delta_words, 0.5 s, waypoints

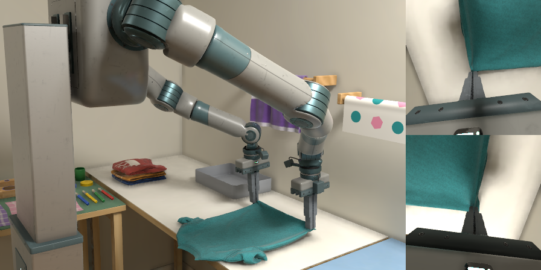R 356 584 1398, 7 100 5, 83 -8 55, 2. L 199 583 1641, 7 100 4, -83 9 -55, 3. Base. Camera 631, 0 20 98, 100 -1 0

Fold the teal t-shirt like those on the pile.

R right 7 down 15 away 3 tipnear 1 tipleft 1 close 2 L right 8 down 15 away 7 tipleft 1 close 1 B500500500
